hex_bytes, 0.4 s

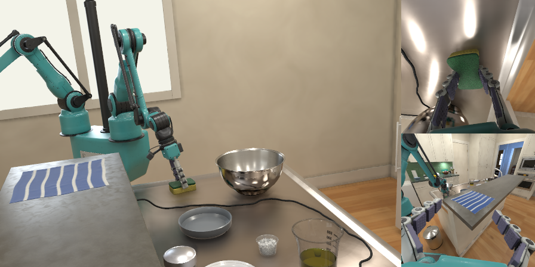R -889 260 1629, 86 17 -49, -51 22 -83, 116. L -127 608 1543, 24 97 -8, -35 17 92, 47. Camera 639, -2 26 97, 100 9 0

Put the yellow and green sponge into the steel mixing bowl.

8008008008008008000017FA7FB8038008008009AB
